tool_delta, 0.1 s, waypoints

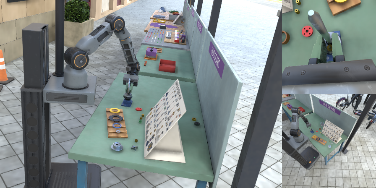R -4 673 1720, -9 58 -81, -99 -1 11, 15. Base. Camera 1617, 4 37 93, 99 -11 0

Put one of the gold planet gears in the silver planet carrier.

R501500500500500501504
